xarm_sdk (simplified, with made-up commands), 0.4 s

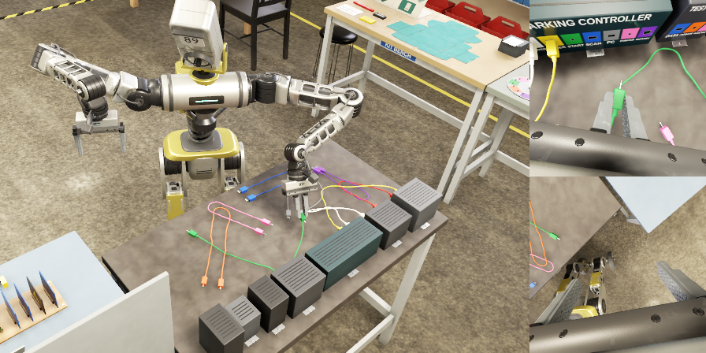R 320 -338 337, 0 0 -100, 0 -100 0, 110. L 440 276 98, 50 7 -86, 13 -99 0, 15. Base. Camera 1575 -195 1289, -73 21 -65, 22 97 8
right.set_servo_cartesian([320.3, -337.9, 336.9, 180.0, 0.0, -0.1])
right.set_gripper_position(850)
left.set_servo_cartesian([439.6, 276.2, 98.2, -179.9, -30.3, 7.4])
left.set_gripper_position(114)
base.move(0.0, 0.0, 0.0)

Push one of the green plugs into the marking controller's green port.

right.set_servo_cartesian([320.4, -338.0, 336.8, 180.0, 0.0, -0.1])
left.set_servo_cartesian([466.7, 347.5, 73.6, -179.7, -30.5, 28.1])
left.set_gripper_position(0)
base.move(0.1, 0.1, 0.0)
